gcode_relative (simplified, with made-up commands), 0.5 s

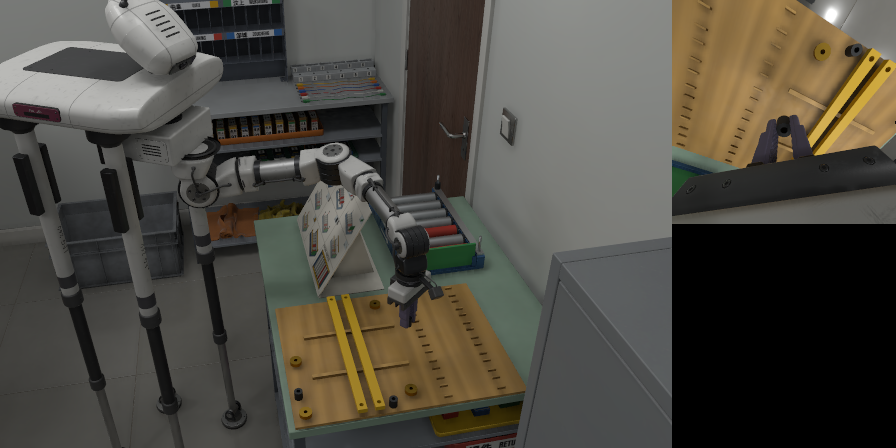R 844 -127 131, 0 0 -100, -34 -94 0, 18. Base. Camera 1095 -1298 1169, -29 79 -54, 94 33 -2

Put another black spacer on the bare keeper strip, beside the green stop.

G91 G1 X-15.6 Y112.2 Z15.9 A-0.2 B0.1 C3.5 S9.7
